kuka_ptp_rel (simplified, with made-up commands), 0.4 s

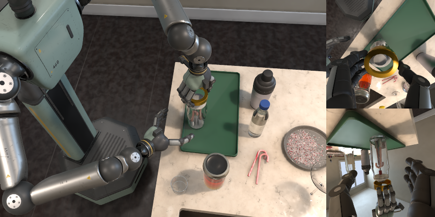R joints 42 49 -52 107 -35 8 -34, 575 -34 123, 32 88 -35, -94 34 1, 115, tips 0 -67 145, 23 65 147, 0 66 147, -23 65 147. L joints 122 6 -126 74 -68 39 30, 615 68 207, 0 0 -100, 59 81 0, 71, tips 0 46 145, 23 -38 147, 0 -43 147, -23 -35 146. Torso joints 792. Camera 823 -532 1160, -27 45 -85, 91 40 -7

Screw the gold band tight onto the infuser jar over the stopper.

R: PTP_REL {A1 0.95, A2 -5.59, A3 -2.08, A4 -4.60, A5 0.70, A6 -1.91, A7 -2.67}
R: GRIP(114.8)
L: GRIP(56.1)
